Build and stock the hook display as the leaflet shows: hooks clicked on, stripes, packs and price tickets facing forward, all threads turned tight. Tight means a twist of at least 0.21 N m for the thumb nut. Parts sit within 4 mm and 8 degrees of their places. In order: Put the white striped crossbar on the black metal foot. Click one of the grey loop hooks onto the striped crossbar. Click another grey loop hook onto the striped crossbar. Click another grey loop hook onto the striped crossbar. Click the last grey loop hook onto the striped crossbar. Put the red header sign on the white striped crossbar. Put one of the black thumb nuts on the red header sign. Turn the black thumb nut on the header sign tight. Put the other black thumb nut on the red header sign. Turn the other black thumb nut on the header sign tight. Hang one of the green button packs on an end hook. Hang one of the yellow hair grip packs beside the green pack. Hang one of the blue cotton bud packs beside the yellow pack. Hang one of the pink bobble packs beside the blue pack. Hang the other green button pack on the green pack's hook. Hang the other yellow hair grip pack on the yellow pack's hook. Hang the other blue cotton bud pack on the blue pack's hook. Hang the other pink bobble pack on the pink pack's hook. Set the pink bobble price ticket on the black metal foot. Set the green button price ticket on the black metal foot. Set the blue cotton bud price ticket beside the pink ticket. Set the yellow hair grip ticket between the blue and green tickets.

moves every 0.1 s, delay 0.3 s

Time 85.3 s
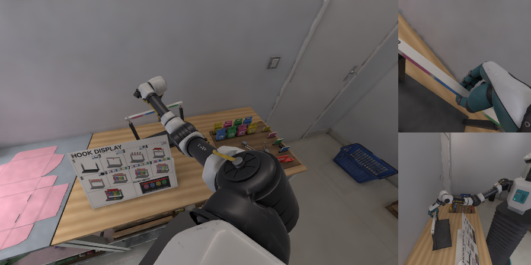C548 R433628416499600499444500583015t517531625i520562626m503561625r490540566l479539559e487598329 E444546

R500497498t497509497i500492497m501499499
R500496498t497511497i499491498m499497499
R500495498
hold
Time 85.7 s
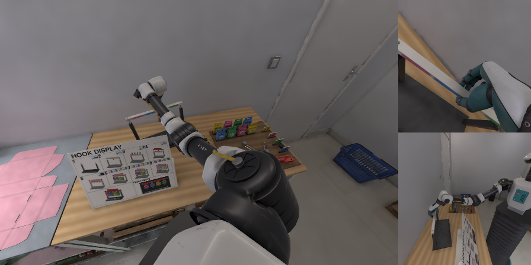C548 R433628416499600499444500583017t516531625i522562625m505562626r490540566l479539559e487598329 E444546

hold
Rt497503499i498498499m500499500
Rt497505498i498496499m500498500
Rt497507497i497495498m500497499
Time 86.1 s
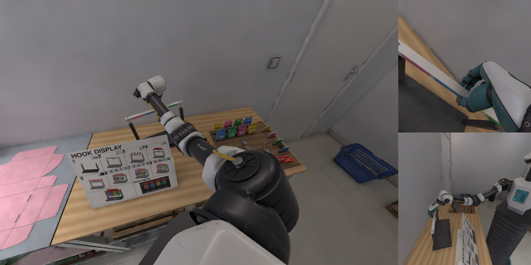C548 R433628416499600499444500583016t515531625i522562626m504562625r490540566l479539559e487598329 E444546

Rt498509496i499493497
R501499499t498511496i500491497m500496498
R501501499t499512497i502490497m500495498
R501502499
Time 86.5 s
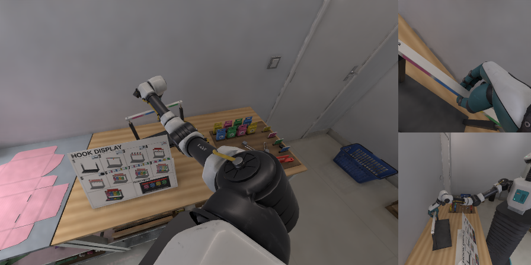C548 R433628416499600499444500583016t514531624i519562625m504561626r490540566l479539559e487598329 E444546

R501501498
hold
Rt498504500i499499500m501500500
Rt498506499i499498500
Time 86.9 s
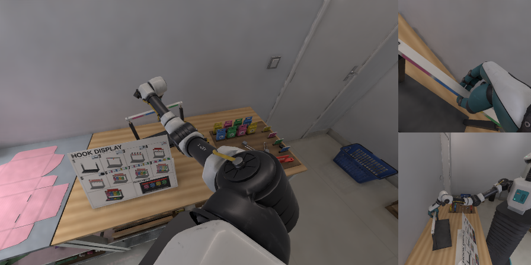C548 R433629416499600499444500583015t514531624i521562625m504561625r490540566l479539559e487598329 E444546

R500498498t498508499i498497500
R500500498t499511497i499494499
R500501499t499512497i500492499m499498499
R500503499t499513496i501490497m499496498
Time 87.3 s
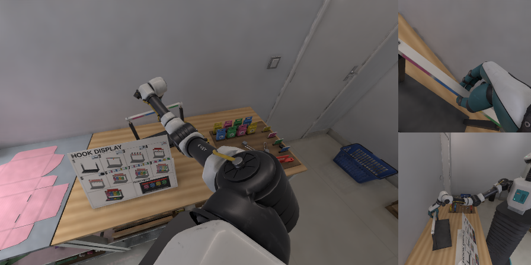C548 R433629416499600499444500583016t514531625i520563626m505562626r490540566l479539559e487599329 E444546

R500503499
R500503498t498502499i501498499m500498500
R500503498t498504498i501499499m501498500
R500503498t498505497i500499498
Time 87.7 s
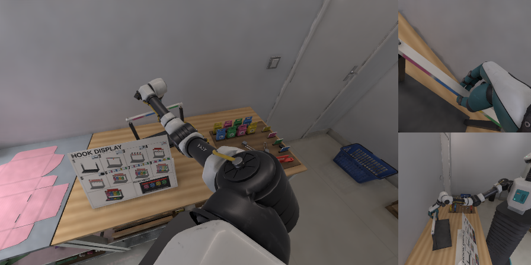C548 R432631416499600499444500583015t514531625i521562626m504562625r490540566l479539559e487599329 E444546

R500503498t499508496i500498498m501497498
R501502498t500510496i499495498m501496498
R501502498t500513497i499493499m500496498
R501503499
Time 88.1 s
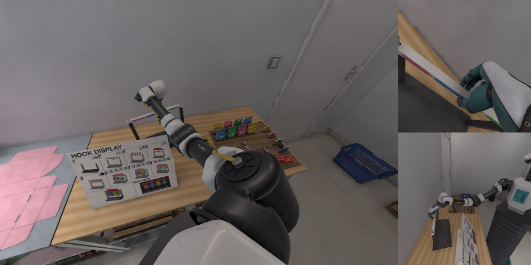C548 R432633416499600499444500583017t513530624i521563625m504561626r490540566l479539559e487599328 E444546

R500503499
R500503498t499503500i500498500m499500500
R500502498t499505500i501496499m499499500
Rt500507500i501495499
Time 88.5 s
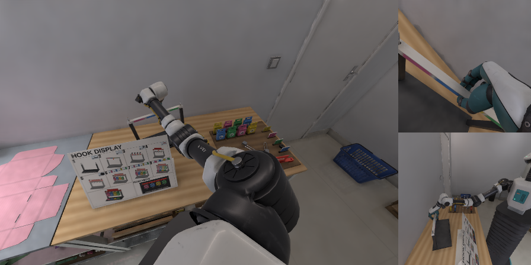C548 R432635416499600499444500583016t514531624i521562626m504561625r490540566l479539559e487600328 E444546

Rt501509499i501493498m500498500
R501499498t501512498i500492498m501497500
Rt502514496i499491497m501497499
Rt501510497i499493498
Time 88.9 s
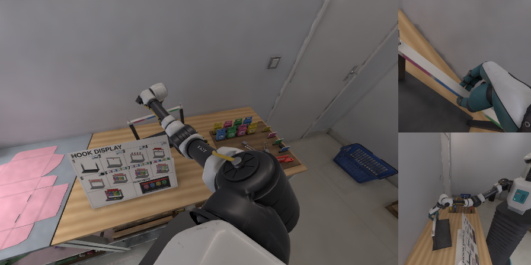C548 R432636416499600499444500583016t514531626i522562626m504561626r490540566l479539559e487600328 E444546

Rt500503499i500498499m500500499
Rt500498500i500501500m499502500
Rt500496500i500504500m499504500
Rt500493500i500506500m499506500
Rt500486499i500515499m501513500
Rt501490499i501510500m502510500
Rt501494499i501506500
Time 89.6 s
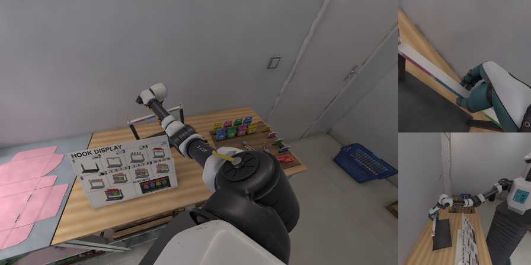C548 R432637416499600499444500583023t514527625i522566626m503565626r490540566l479539559e487600328 E444546

Rt501500500i501500500m502502500
hold
R500495499t500501500
R500484499
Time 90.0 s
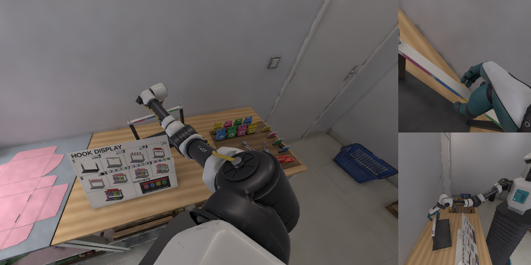C548 R432637416499600499444500583042t515518625i523575626m506575626r490540566l479539559e487600328 E444546

R503474497500498500500
R511471494500491499500
R520475490499484496500
R529483486498477494500
R534492483497473494500
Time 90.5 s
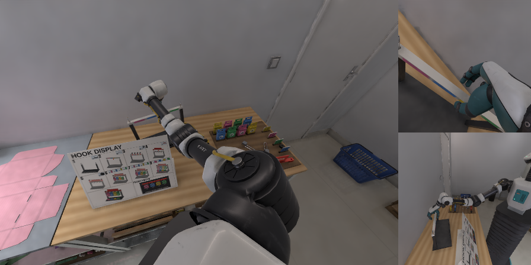C548 R433630415499600499441500581041t515519625i523575625m506575626r490540566l479539559e489599330 E444546

R537501481497472494500
R538507481496471494500
R537512480496471494500
R538514480496471495500
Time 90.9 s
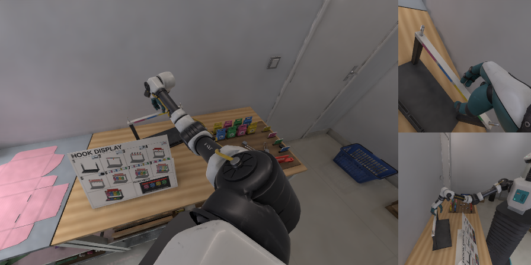C548 R446625410508600498418508557041t515519625i523575625m506575626r490540566l479539559e502601334 E444546

R539517480496472496500
R540518481496472497500
R537518483497475498500
R532516485497478499500
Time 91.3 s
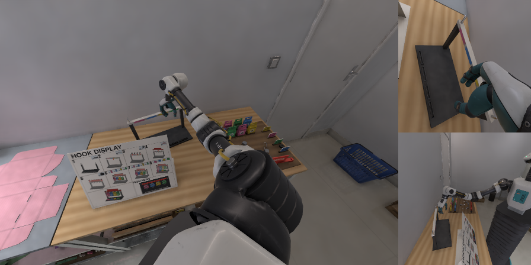C548 R461630402517599498403517518041t515519625i523575625m506575626r490540566l479539559e518602336 E444546

R527513486498482500500
R520509489498486500500
R511504493499492500500
R504500497
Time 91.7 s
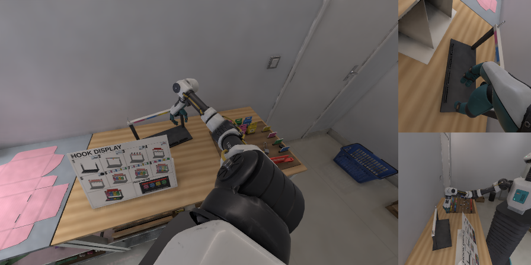C548 R476638396520598501403520483041t515519625i523575625m506575626r490540566l479539559e531601336 E444546

hold
hold
hold
hold
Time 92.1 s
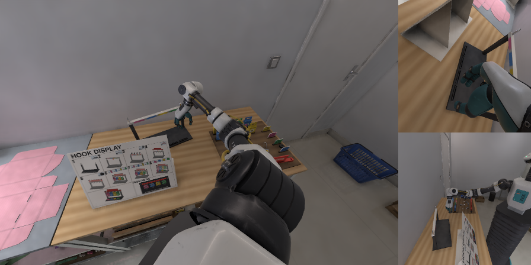C548 R480640394519598502406519473041t515519625i523575625m506575626r490540566l479539559e534600336 E444546

R499499499
hold
hold
hold
B499499500
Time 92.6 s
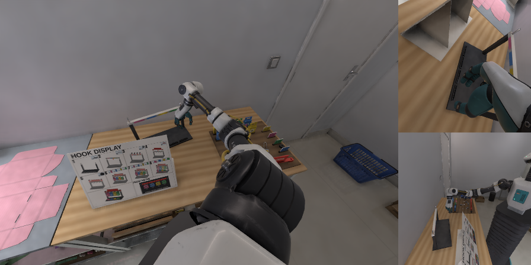C548 R480641394519598502405519474041t515519625i523575625m506575626r490540566l479539559e533600336 E444546

B495496497
B487491492
B479486487
R506498498 B474482484
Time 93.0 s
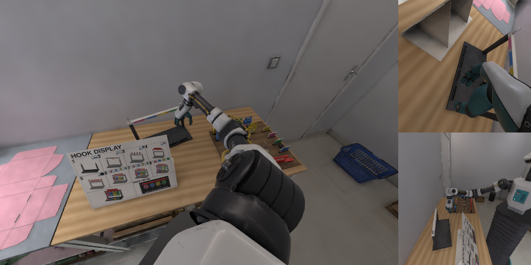C548 R480641394520598502406520474041t515519625i523575625m506575626r490540566l479539559e534600336 E444546

B470480481
B470480481
B473482483
B479486488
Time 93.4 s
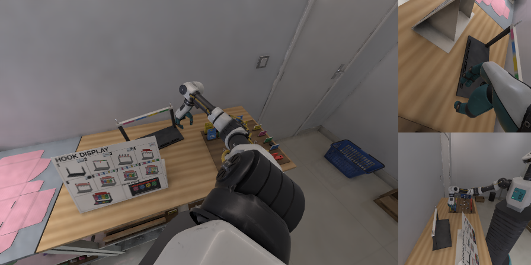C548 R481641394519598502405519474041t515519625i523575625m506575626r490540566l479539559e535600335 E444546

B486491492
B495496496
B498494496
B497487493
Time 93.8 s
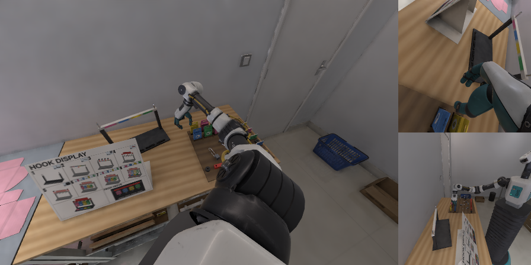C548 R479640394519598502405519474041t515519625i523575625m506575626r490540566l479539559e531600335 E444546

B495479489
B492472486
B490467484
B490467483
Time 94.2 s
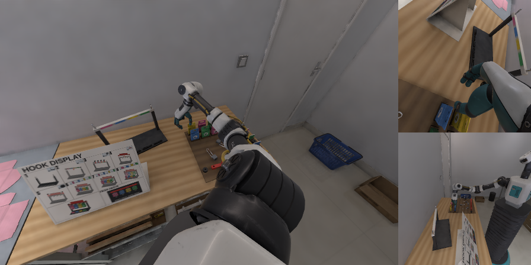C547 R481641395520598502406520474041t515519625i523575625m506575626r490540566l479539559e536600337 E444546

B491470484
B492474486
B495480489
B497489494
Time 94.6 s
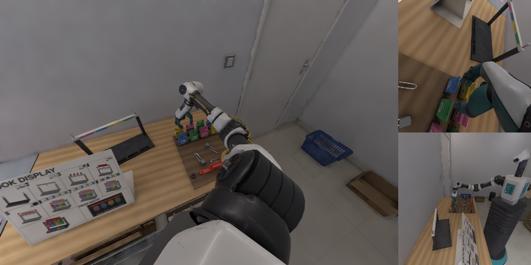C548 R479641394519598502405519474041t515519625i523575625m506575626r490540566l479539559e532600335 E444546

hold
hold
hold
hold
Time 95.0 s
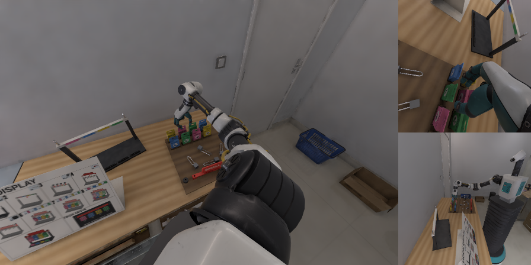C548 R479641393519598502405519474041t515519625i523575625m506575626r490540566l479539559e533600334 E444546

hold
hold
hold
hold
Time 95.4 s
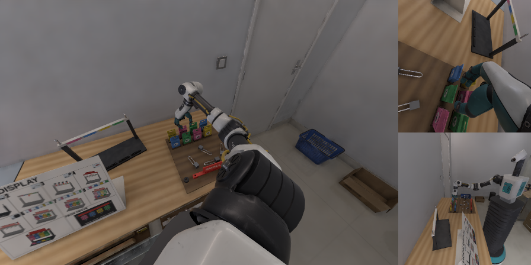C548 R480641394520598502406519474041t515519625i523575625m506575626r490540566l479539559e534600336 E444546

hold
hold
R508502495499495500500
R518507492499489501500
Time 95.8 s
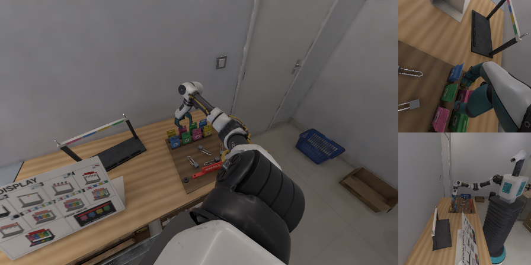C548 R480641394519598502405519474041t515519625i523575625m506575626r490540566l479539559e533600336 E444546

R528512488498482502500
R535515485497478502500
R542518482497475502500
R546519480497472503500
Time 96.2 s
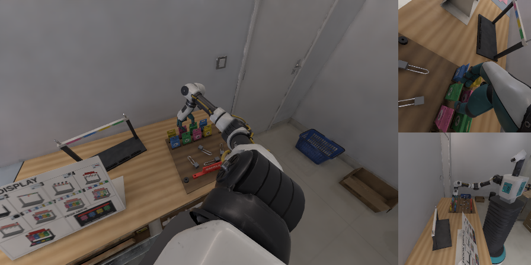C548 R486644392518598503410518459041t515519625i523575625m506575626r490540566l479539559e539598335 E444546

R546519480496472504500
R548520479496471504500
R548519479496471504500
R549519479496471504500
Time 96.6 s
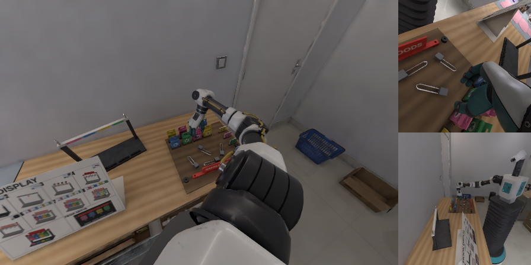C548 R504653384512599505433512427041t515519625i523575625m506575626r490540566l479539559e551593334 E444546

R547518480497473504500
R543516481497475504500
R536513484497479503500
R529512487497483502500
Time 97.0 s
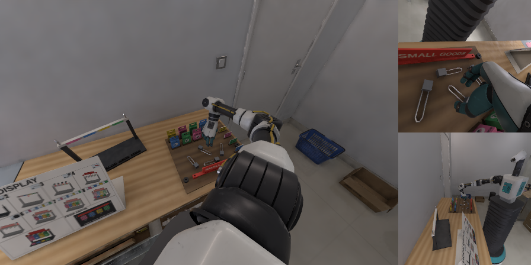C548 R524662376504600503467504406041t515519625i523575625m506575626r490540566l479539559e560588332 E444546

R517514492498490501500
R505515496
R499509498
R498502498
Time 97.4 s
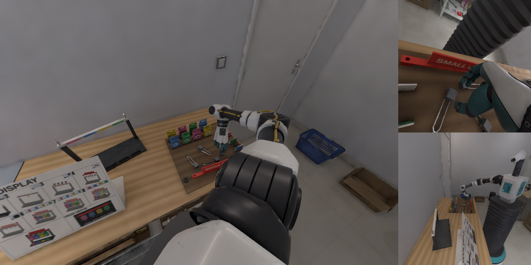C548 R536668371499600500491500400041t515519625i523575625m506575626r490540566l479539559e563588330 E444546

hold
hold
hold
hold
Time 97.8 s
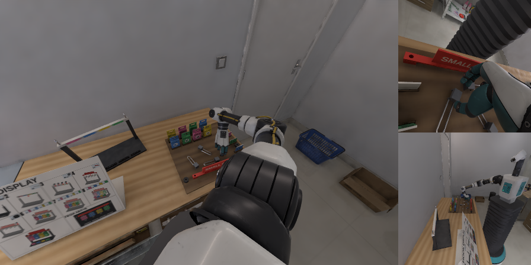C548 R536671371500600499491499400041t515519625i523575625m506575626r490540566l479539559e562591329 E444546

hold
R499497499
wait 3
R499507499501499500500
R499516499
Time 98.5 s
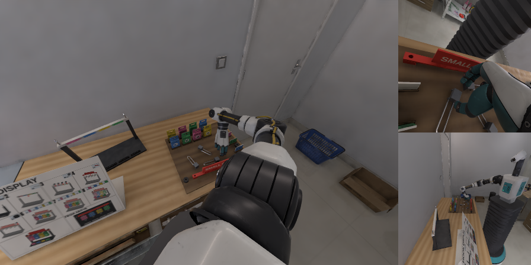C548 R536671371500600500491500400041t515519625i523575625m506575626r490540566l479539559e562591329 E444546

R498518499
R499513499
R499506498
hold
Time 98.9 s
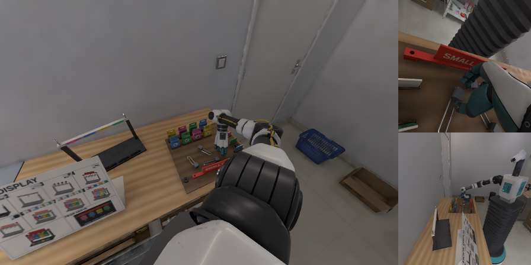C548 R536677371499600500492500400041t515519625i523575625m506575626r490540566l479539559e558598327 E444546

hold
hold
Rt500511500i501489500m500489500
Rt501510498i500495499m500495498l500500499
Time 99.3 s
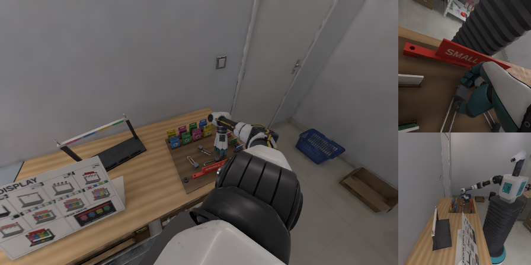C548 R536679371500600500492500400041t515519625i523575625m506575626r490540566l479539559e557600327 E444546

Rt500504500i500496500m500495500l501500500
Rt500503500i500495500m500495500
Ri500496501m500496501l500500501
Rt500503500i500495500m500496500
Rt501510498i499496499m500495498l500500499
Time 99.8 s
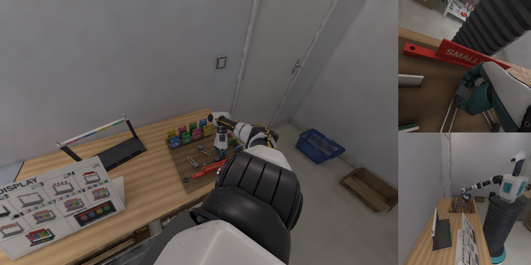C548 R536679371500600500492500400028t515527624i523569625m506569625r490540566l479539559e557600327 E444546

Rt502523492i498489496m500489495r500500497l501500497
R499493500t503529489i498486495m499486494
R498482500t502525491i499488496m499488495r500500497
R490472504501505498500i499487496m499487495r500500497l501500497
